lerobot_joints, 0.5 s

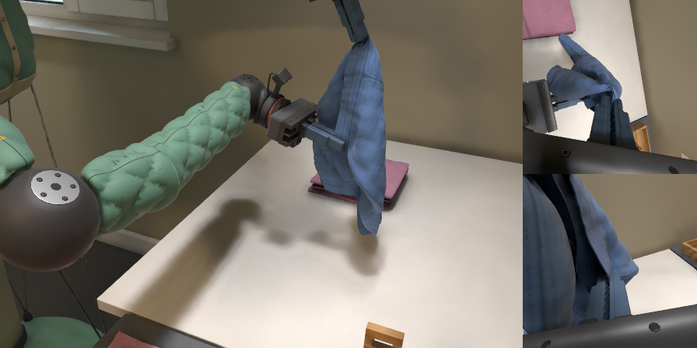R joints 61 17 -87 102 -16 -101 93, 821 65 243, 93 -29 -22, -30 -95 0, 3. L joints 77 33 -66 106 58 -100 119, 834 90 434, 42 4 -91, 75 -57 33, 3. Torso joints 779. Base. Camera 903 -763 622, -23 85 -47, 96 26 0
{"right_j1.pos": 60.8, "right_j2.pos": 17.4, "right_j3.pos": -86.8, "right_j4.pos": 102.2, "right_j5.pos": -15.8, "right_j6.pos": -101.0, "right_j7.pos": 92.8, "right_grip.pos": 3, "left_j1.pos": 76.8, "left_j2.pos": 33.3, "left_j3.pos": -66.3, "left_j4.pos": 106.2, "left_j5.pos": 58.3, "left_j6.pos": -100.5, "left_j7.pos": 118.8, "left_grip.pos": 2, "t1.pos": 779.1, "forward.pos": 0.0, "left.pos": 0.0, "turn_left.pos": 0.0}

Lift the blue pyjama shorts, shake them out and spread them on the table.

{"right_j1.pos": 60.8, "right_j2.pos": 16.9, "right_j3.pos": -86.7, "right_j4.pos": 101.4, "right_j5.pos": -15.7, "right_j6.pos": -100.8, "right_j7.pos": 92.5, "right_grip.pos": 5, "left_j1.pos": 76.8, "left_j2.pos": 33.3, "left_j3.pos": -66.3, "left_j4.pos": 106.3, "left_j5.pos": 58.3, "left_j6.pos": -100.5, "left_j7.pos": 118.9, "left_grip.pos": 0, "t1.pos": 779.1, "forward.pos": -0.1, "left.pos": -0.2, "turn_left.pos": 0.0}
